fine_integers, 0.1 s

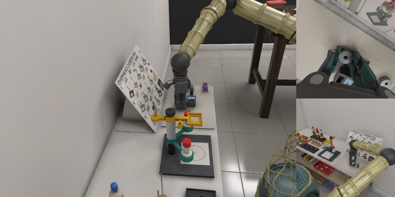R 746 -53 811, 1 0 -100, 20 -98 0, 36. Camera 706 971 1529, 16 -82 -55, -99 -14 -8
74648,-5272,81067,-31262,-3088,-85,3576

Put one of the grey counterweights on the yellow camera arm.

74595,-5227,81141,-31275,-3093,-101,2793
